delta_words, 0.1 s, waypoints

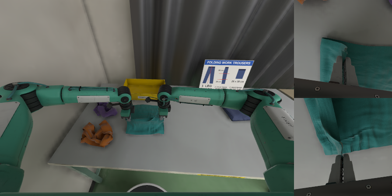R 93 533 395, 1 100 0, 5 0 100, 3. L -119 543 393, 1 100 0, 5 0 100, 4. Base. Head 0 42. Camera 634, 0 67 74, 100 0 0

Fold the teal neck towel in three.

R up 18 near 15 tipnear 1 tipleft 1 close 3 L left 2 up 16 near 16 cw 1 close 4 B500501500 E498500
